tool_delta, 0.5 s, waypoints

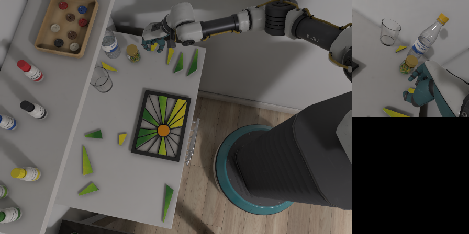R -95 972 527, -4 99 -13, -98 -1 18, 16, tips 15 25 124, 15 69 126, 6 44 74, -10 40 66, -21 39 59. Base. Camera 1038, -1 97 25, 100 1 0

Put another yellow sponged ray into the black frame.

R452514526500500502499t500502500i501500499m500500500r500500499l501500499 B500500500
